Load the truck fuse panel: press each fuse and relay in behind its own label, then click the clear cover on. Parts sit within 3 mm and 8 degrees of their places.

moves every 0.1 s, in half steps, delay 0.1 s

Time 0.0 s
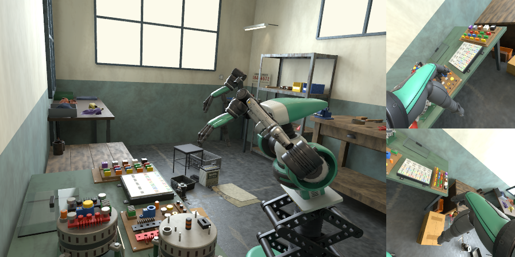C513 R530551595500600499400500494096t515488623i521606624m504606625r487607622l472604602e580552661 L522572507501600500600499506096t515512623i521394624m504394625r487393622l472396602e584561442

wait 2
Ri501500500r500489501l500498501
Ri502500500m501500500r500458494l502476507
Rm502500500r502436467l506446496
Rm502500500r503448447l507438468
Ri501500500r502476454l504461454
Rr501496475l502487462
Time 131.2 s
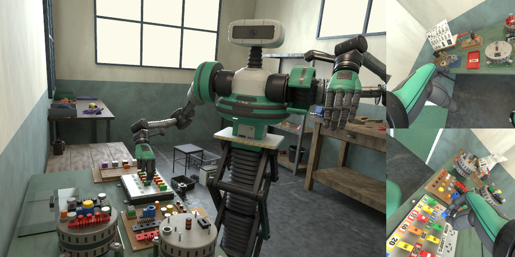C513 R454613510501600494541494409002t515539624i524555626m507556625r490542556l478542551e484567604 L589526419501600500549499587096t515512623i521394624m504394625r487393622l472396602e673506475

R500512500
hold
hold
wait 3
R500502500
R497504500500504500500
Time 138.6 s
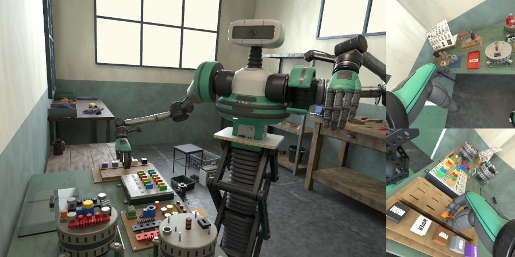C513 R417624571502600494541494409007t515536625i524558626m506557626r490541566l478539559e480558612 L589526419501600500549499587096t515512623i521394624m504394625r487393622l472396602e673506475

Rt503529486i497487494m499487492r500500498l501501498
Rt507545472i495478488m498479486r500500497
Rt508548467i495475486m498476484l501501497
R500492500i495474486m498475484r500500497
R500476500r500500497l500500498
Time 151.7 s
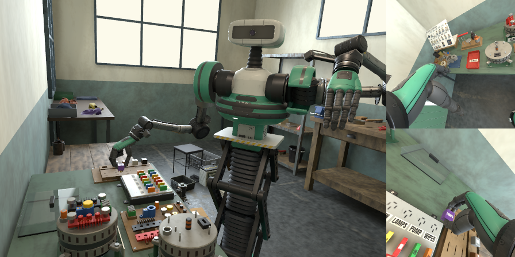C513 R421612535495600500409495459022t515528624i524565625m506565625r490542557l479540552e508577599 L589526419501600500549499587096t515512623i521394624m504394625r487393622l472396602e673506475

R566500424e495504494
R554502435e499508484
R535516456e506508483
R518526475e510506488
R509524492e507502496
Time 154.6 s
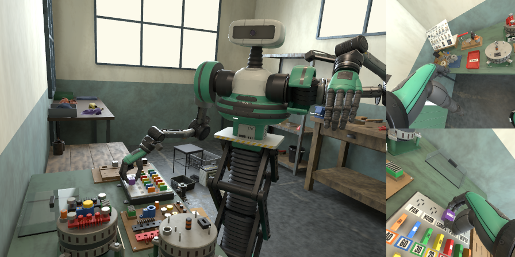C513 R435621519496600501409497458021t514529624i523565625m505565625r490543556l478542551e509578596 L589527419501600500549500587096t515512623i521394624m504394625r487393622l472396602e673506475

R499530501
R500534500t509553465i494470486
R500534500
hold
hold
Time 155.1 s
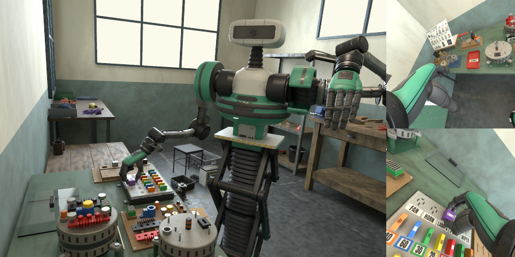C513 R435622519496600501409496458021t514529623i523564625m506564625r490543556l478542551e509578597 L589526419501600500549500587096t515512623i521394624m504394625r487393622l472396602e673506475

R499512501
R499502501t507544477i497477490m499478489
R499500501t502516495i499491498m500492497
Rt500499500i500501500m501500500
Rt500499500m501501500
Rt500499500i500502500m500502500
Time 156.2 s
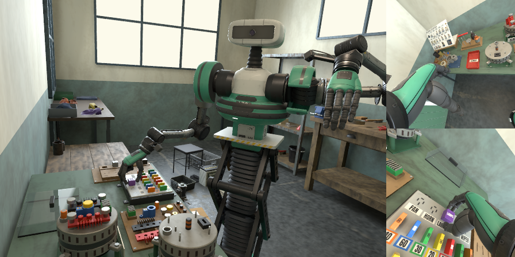C513 R435622519497600502409498458037t514521624i523572625m506572625r490542558l478541552e509578597 L589526419501600500549499587096t515512623i521394624m504394625r487393622l472396602e673506475

R501496499r500498506l501499506
R500484500
R498468504r500500504l500499504
R488460522i501500500l500500502
R475462543l500500501
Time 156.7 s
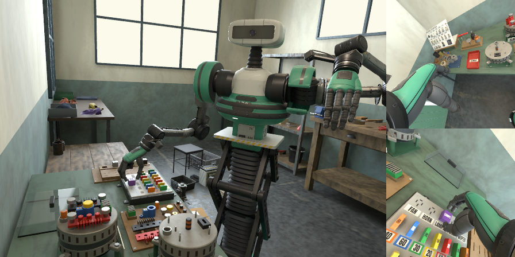C513 R435618519497600501409498458036t515521624i523572625m506572625r490540565l479539559e508578597 L589526419501600500549499587096t515512623i521394624m504394625r487393622l472396602e673506475

R461478567r500500501
R452492583
R448500590499500501500
R446500592
R446502592
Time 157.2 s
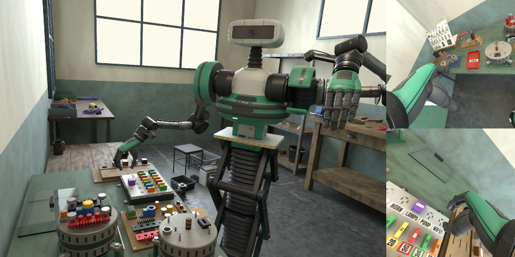C513 R424613539496600501409497458036t515521624i524572625m506572625r490540566l479539559e507572607 L589526419501600500549499587096t515512623i521394624m504394625r487393622l472396602e673506475

R446500592
R448500590500502500500
R448500590e489464535
R449502592499500501500
R449502589
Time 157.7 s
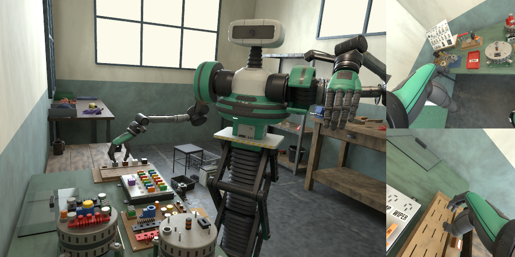C513 R410613563496600500409497458036t515521624i524572625m506572625r490540566l479539559e505563617 L589526419501600500549499587096t515512623i521394624m504394625r487393622l472396602e673506475

R455506578
R464512561
R479522536
R491530517
R497524503
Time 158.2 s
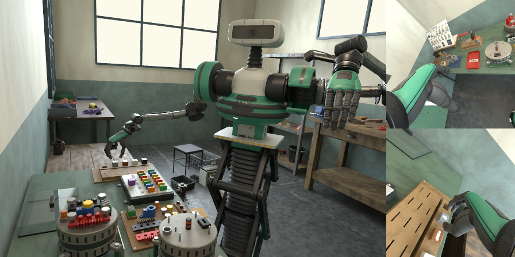C513 R401616579496600499409496458036t515521624i524572625m506572625r490540566l479539559e502558621 L589526419501600500549499587096t515512623i521394624m504394625r487393622l472396602e673506476

R500512500
hold
hold
R499500499
hold
R500500500
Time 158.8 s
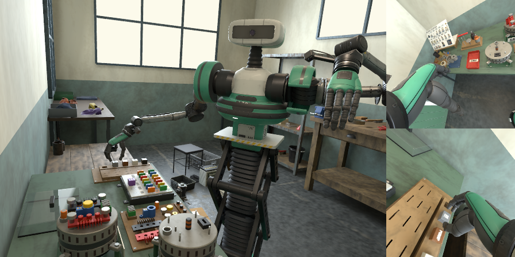C513 R401618579495600500409496458036t515521624i524572625m506572625r490540566l479539559e501558621 L589526419501600500549499587096t515512623i521394624m504394625r487393622l472396602e673506476

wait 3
R499510499
R497522500
R497528500
R500526500
R500514500
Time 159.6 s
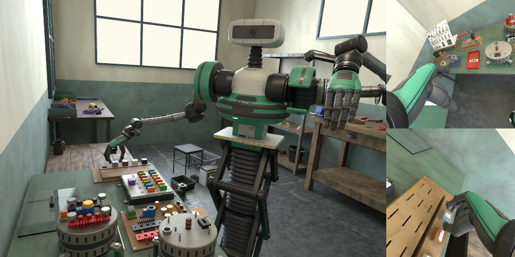C513 R400622579496600500409496458036t515521624i524572625m506572625r490540566l479539559e501560620 L589526419501600500549499587096t515512623i521394624m504394625r487393622l472396602e673506475

R500506500
hold
Rt500501501i500497500m500497500
Rt500504501i500495500m500495500
Ri500495500m500495500
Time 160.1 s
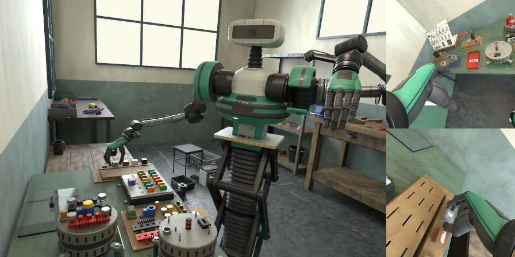C513 R400624579496600500409496458035t515522624i524572625m506572625r490540566l479539559e501560619 L589526419501600500549499587096t515512623i521394624m504394625r487393622l472396602e673506476

Rt500505500i500495500m500495500
Rt500506500i500495500m500495500
Rt500503500i500497500m500498500
Rt501515496i499493498m500494497r500500499l500500499
Rt503529489i498487495m500487494r500500497l500500497
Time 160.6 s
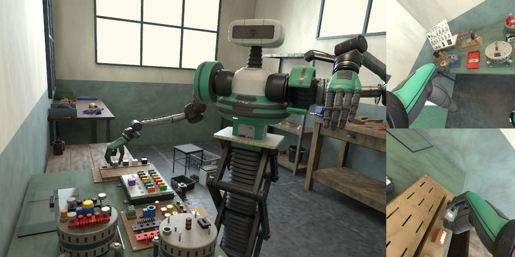C513 R400624579495600500409496458025t515526625i524566626m506566626r490540566l479539559e501560619 L589526419501600500549499587096t515512623i521394624m504394625r487393622l472396602e673506476

R500498500t504539482i497481493m499482491l501500497
R500482500i497481493r500500497
R500464500t504538483i497479493m499480491r500500497l501501498
R503444500l501500498
R506432495r500500497l500500498
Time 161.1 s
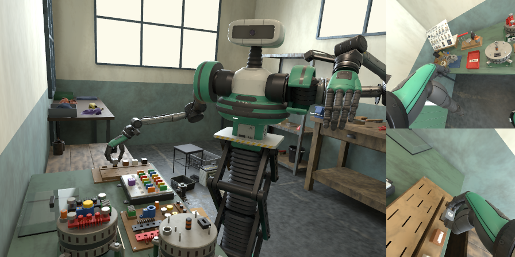C513 R400619579495600500409496458022t515529624i525565625m507565625r491540562l479540556e501559620 L589526419501600500549499587096t515512623i521394624m504394625r487393622l472396602e673506475

R518440469r500500497l500500498
R533458442
R544478421t505538482r499501497l500501498
R550492410
R551498405501500499500
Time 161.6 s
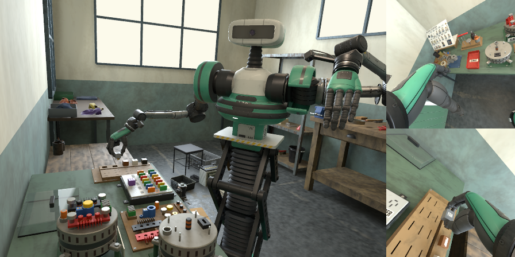C513 R408608566495600500409496458022t515528624i525564626m508565625r490540558l479540553e503559620 L589526419501600500549499587096t515512623i521394624m504394625r487393622l472396602e673506475

R551500405t506538482r500501499l500501499
R550498407
R553498407
R553498407500500500500r500502499
R553500407e487530460
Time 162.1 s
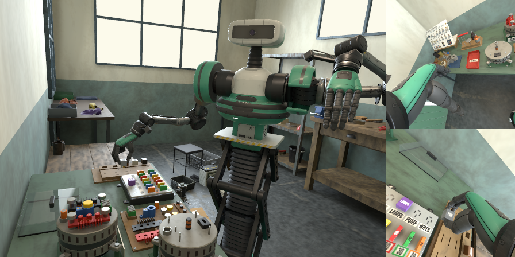C513 R421609541496600501409497459022t515528624i525565626m508565625r490541557l478542551e504567612 L589526419501600500549499587096t515512623i521394624m504394625r487393622l472396602e673506475

R551500408
R551500408
R550498407
R550498407
R550498412501500499500
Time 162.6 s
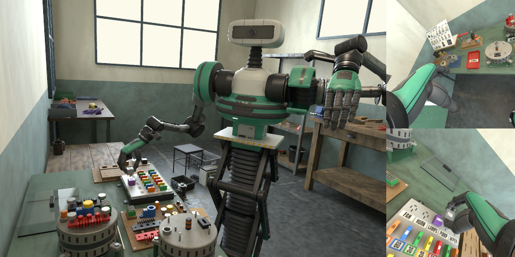C513 R434609517496600501409497459022t515528624i525565626m508565625r490543556l478542551e501576600 L589526419501600500549499587096t515512623i521394624m504394625r487393622l472396602e673506475

R547502418
R536512433
R527524453
R515534475t507538482i495480492
R505536490e501500501
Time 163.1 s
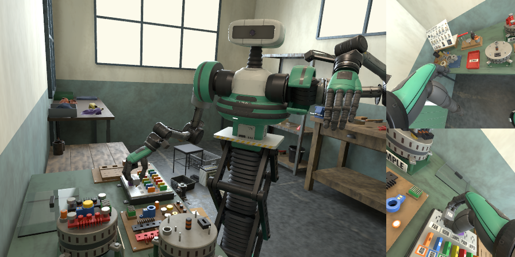C513 R444613499496600502409498459022t515528624i525565626m508565625r490543556l478542551e500582585 L589527419501600500549499587096t515512623i521394624m504394625r487393622l472396602e673506475

R500526500
R500512500
R500504500t503538483i498478492m498483492
hold
hold
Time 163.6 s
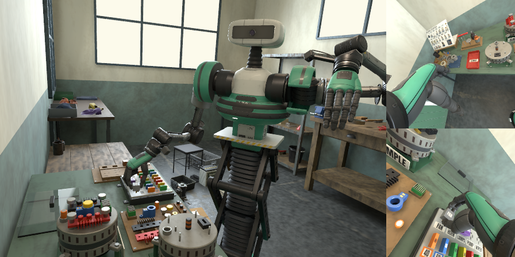C513 R444618498497600502409498459022t519528625i523566626m506563625r490543556l478542551e501582585 L589526419501600500549499587096t515512623i521394624m504394625r487393622l472396602e673506475

Rt501538483
hold
R500500500
hold
Rt501538483i497479492
R500500500500498500500
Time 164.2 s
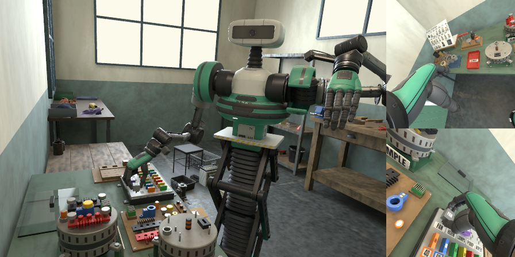C513 R444618498497600502409498459022t518528625i523566626m505564625r490543556l478542551e501582585 L589526419501600500549499587096t515512623i521394624m504394625r487393622l472396602e673506475

R498504504497486494500
R497506508495476491500
R496504507495480494500t500538483
R497502503497492497500
R499504501
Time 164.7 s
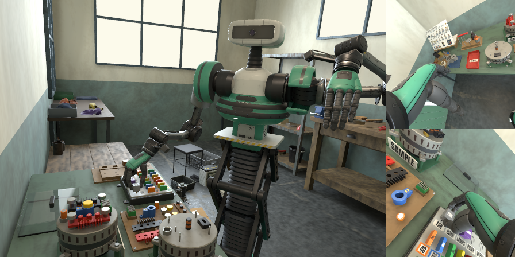C513 R443619499501600499415500448022t517528624i522566626m505564625r490543556l478542551e498580590 L589526419501600500549499587096t515512623i521394624m504394625r487393622l472396602e673506475

R501506499
R501510499
R500510500
R500514500
R500516500
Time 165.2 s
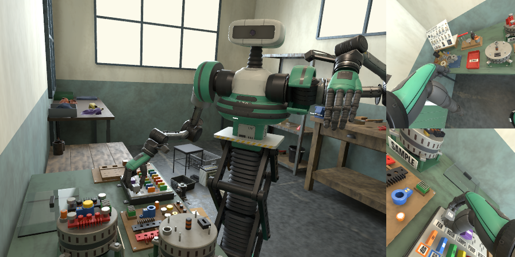C513 R443620499501600498415499448022t515528624i522565625m505564625r490543556l478542551e498580590 L589526419501600500549500587096t515512623i521394624m504394625r487393622l472396602e673506475

R500516500
R500500500
hold
hold
hold
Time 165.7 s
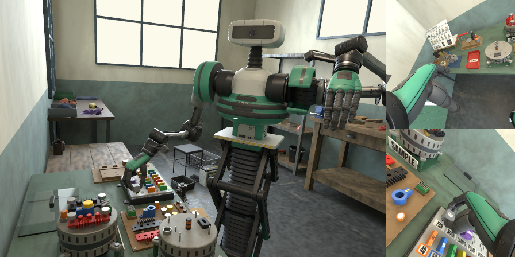C513 R443620499501600499415500448022t515528624i522565625m505564625r490543556l478542551e498580590 L589527419501600500549499587096t515512623i521394624m504394625r487393622l472396602e673506475

Rt502538483m500483493
hold
R499502501
R500500503
hold
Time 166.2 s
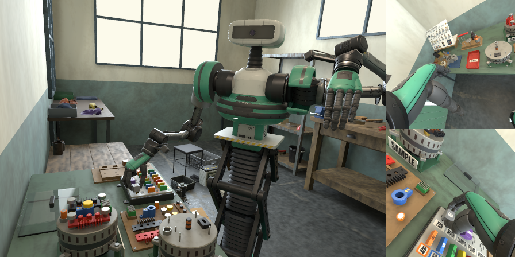C513 R443620499501600499415500448022t514528624i522565625m505565625r490543556l478542551e498580590 L589526419501600500549499587096t515512623i521394624m504394625r487393622l472396602e673506475

R500498503
R500496503
R500496500500498500500
Rm500481491
hold
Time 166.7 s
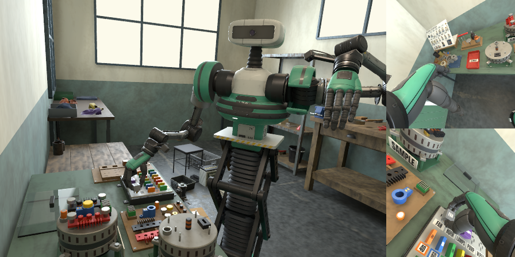C513 R443619500501600499415500447022t513528624i522565625m505565626r490543556l478542551e498580590 L589526419501600500549499587096t515512623i521394624m504394625r487393622l472396602e673506475

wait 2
R500500500500506500500
R500498497500514503500
R502498496498518504500
R502498496498520504500
R502500496498516504500
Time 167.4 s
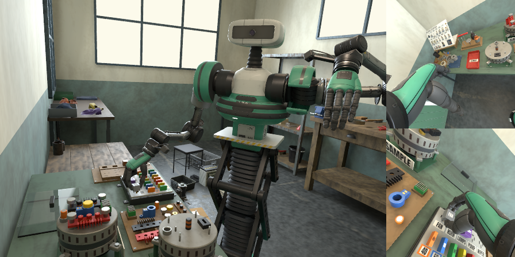C513 R443619499499600498411499454022t513528624i523565625m505565625r490543556l478542551e501581588 L589526419501600500549499587096t515512623i521394624m504394625r487393622l472396602e673506475

R500500497500508503500
R500502500
R500506500
R500508500
R500508500
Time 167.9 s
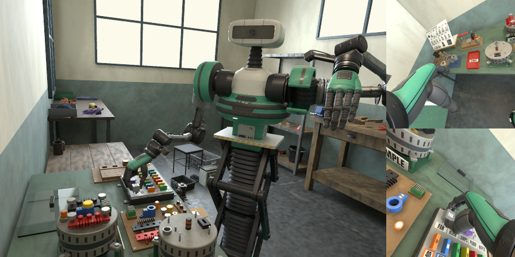C513 R443620499497600498408497460022t513528624i523565625m505565625r490543556l478542551e503582586 L589526419501600500549499587096t515512623i521394624m504394625r487393622l472396602e673506475

R500510500
R500514500
hold
R500514500t505538483i499481493m500482492
hold
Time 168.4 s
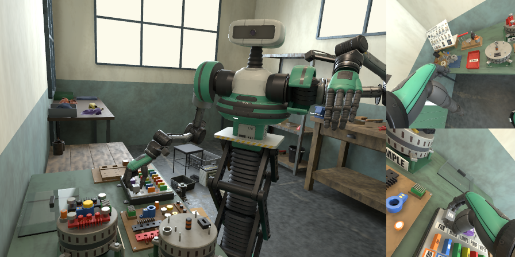C513 R444620499496600498408496460022t513528624i522564625m505565625r490543556l478542551e503582586 L589526419501600500549500587096t515512623i521394624m504394625r487393622l472396602e673506475

hold
R500504500
R500496500
R500494500
R500492500t507538483
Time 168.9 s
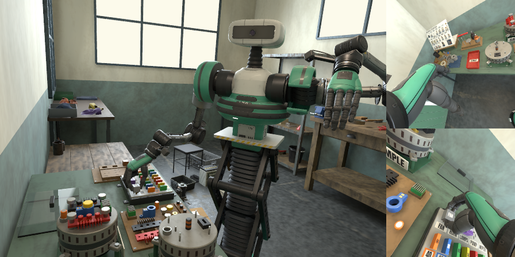C513 R444620499497600498408497461022t513528624i525564625m507565625r490543556l478542551e503582586 L589527419501600500549499587096t515512623i521394624m504394625r487393622l472396602e673506475

hold
hold
hold
hold
hold
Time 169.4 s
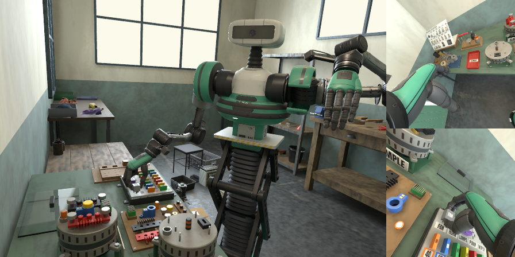C513 R444619499497600498408497460022t514528624i525564625m507565625r490543556l478542551e503582586 L589526419501600500549499587096t515512623i521394624m504394625r487393622l472396602e673506475

R499500501501502499500
R498502504502508496500
R500504503502510496500
R500506500t507538482m499481491
R500506500
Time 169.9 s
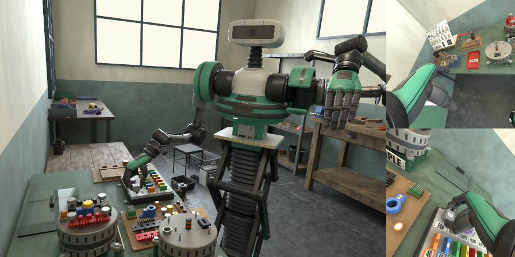C513 R444620499499600499406499465022t514528624i525564625m507565625r490543556l478542551e504583584 L589526419501600500549499587096t515512623i521394624m504394625r487393622l472396602e673506475

R499508501
R500508500
R500510500
R500510500
Rt507539483
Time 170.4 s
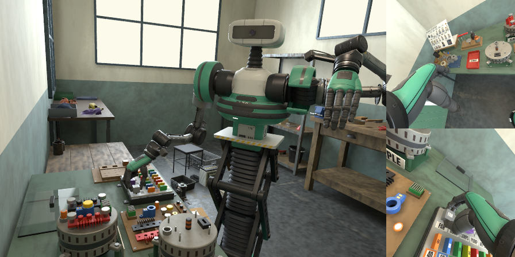C513 R443621499499600499406499465022t515528624i525564625m508565625r490543556l478542551e504583584 L589526419501600500549500587096t515512623i521394624m504394625r487393622l472396602e673506475

hold
R500508500
hold
R500510500t510551469i494474488m497474486
R500516500t511555464i494471486m497472484
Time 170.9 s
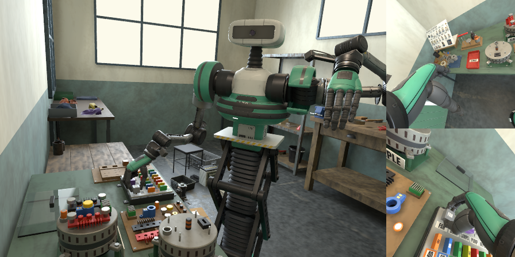C513 R443621499499600499406499465021t515528624i527563625m508564625r490543556l478542551e504583584 L589526419501600500549499587096t515512623i521394624m504394625r487393622l472396602e673506475

R500520500t511557462i492470486m497470484
R500524500
R500528500
R500532500t510557462
R500534500
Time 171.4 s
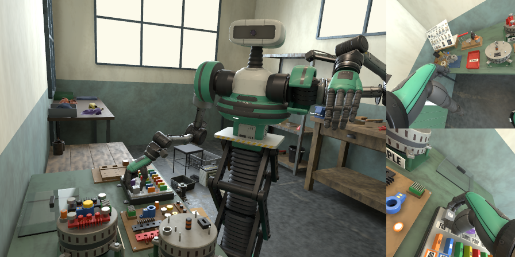C513 R443623499499600499406498465021t514527624i525563625m506564624r490543556l478542551e504583584 L589526419501600500549500587096t515512623i521394624m504394625r487393622l472396602e673506475

hold
hold
R500514503
R500502503t507548476i495477490m499478489
R500502503t502518495i498492497m500492497
R500502503t500499500i501500500m500499500
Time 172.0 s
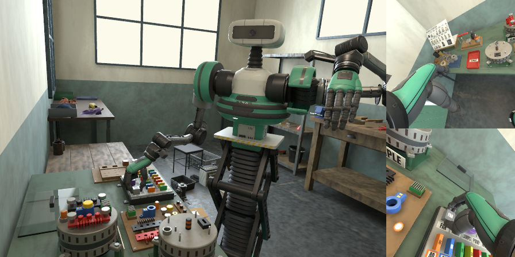C513 R443623499499600499406499465021t513527624i521563625m505563625r490543556l478542551e504583584 L589527419501600500549499587096t515512623i521394624m504394625r487393622l472396602e673506475

Rt501499500i504501500m501501500
Rt500499500i502501500m500501500
Rt500499499i501502499m500502499
Rt500495500i500505500m500505500r500499501l500499501
Rt500494500i500508500m500508500r500499502l500498504
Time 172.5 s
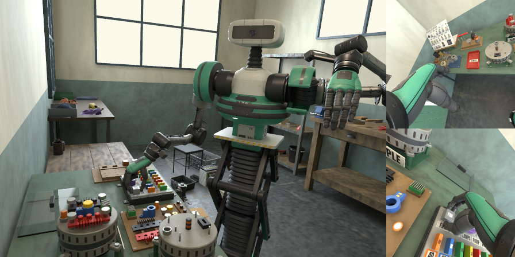C513 R443623499499600499406499465028t514524624i525566625m506567625r490543556l478542551e504583584 L589526419501600500549499587096t515512623i521394624m504394625r487393622l472396602e673506475

Rt501497500i499506500r500498506l500499503
Rt501500500i499503500m500502500r500499504l501498504
R500496500t501502500i499500500r500497504l501499504
R500482500r500498503l501499504
R499464501r500499503
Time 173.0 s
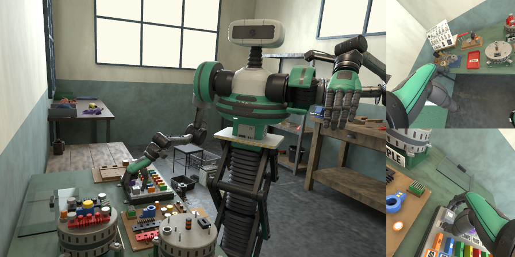C513 R444623499499600499406499465037t515521624i524572625m506572625r490540562l479539557e504583584 L589526419501600500549499587096t515512623i521394624m504394625r487393622l472396602e673506475

R494456514500504500500
R488460531500510500500r500500502l500500501e495496513
R483474546500522500500r500501502e505496514
R477488557500532500500e514496512
R474500566501538499500e512494519
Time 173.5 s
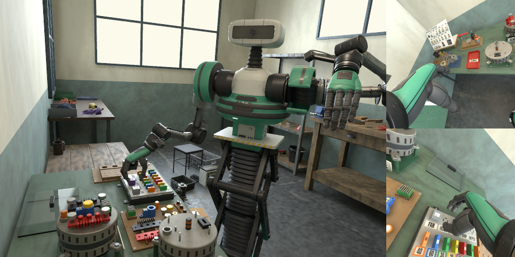C513 R441614506499600499403499475036t515521624i524572625m506572625r490540565l479539559e504582586 L589526419501600500549499587096t515512623i521394624m504394625r487393622l472396602e673506475

R474502571503538500500e501490527
R471500574501538501500e503492527
R469500575501540501500e512496516
R471500574500540500500e511496515
R472500573500538500500e502492517
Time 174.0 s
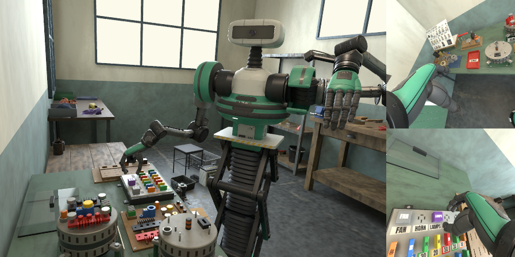C513 R433613528498600500401498514036t515521624i524572625m506572625r490540566l479539559e507580593 L589526419501600500549499587096t515512623i521394624m504394625r487393622l472396602e673506475

R471500574503538500500e497490520
R471500574503538500500e500494511
R471500574501538501500e506498503
R471502574501538501500e507504499
R471500574501538501500e503504494
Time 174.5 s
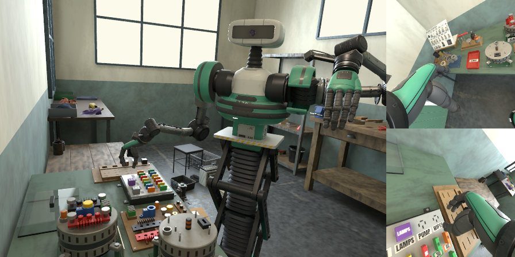C513 R426613547497600501412497547036t515521624i524572625m506572625r490540566l479539559e508579595 L589526419501600500549499587096t515512623i521394624m504394625r487393622l472396602e673506475

R471500574501538499500e493498501
R469498575501538499500e487496504
R469498575501538501500e487498498
R471500574501540501500e489504491
R471500574501540501500
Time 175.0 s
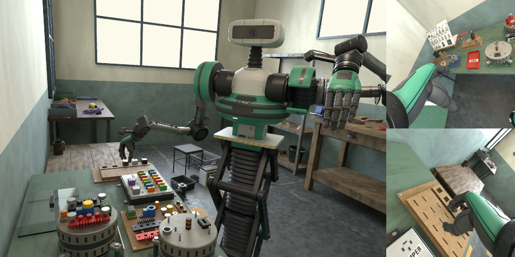C513 R418613567497600503433496574036t515521624i524572625m506572625r490540566l479539559e506579595 L589526419501600500549499587096t515512623i521394624m504394625r487393622l472396602e673506475

R469498573501538501500
R469500570501536501500
R477504554503530500500
R485510536503522500500
R491522520
